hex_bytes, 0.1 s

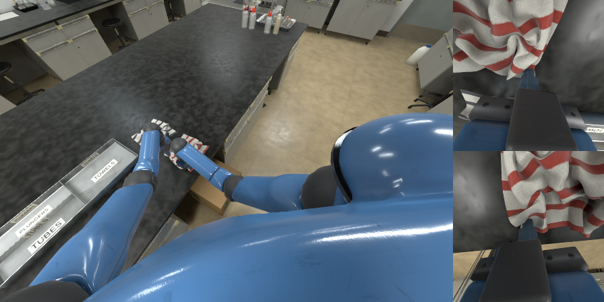R -213 797 373, 0 100 0, 46 0 89, 0. L -361 797 464, 0 100 0, -58 0 -82, 0. Base. Head -21 59. Camera 1590, 0 86 52, 100 0 0

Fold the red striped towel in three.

7FC7FF80C800800800FFF7FB8027F4800800800FFF800800800800800
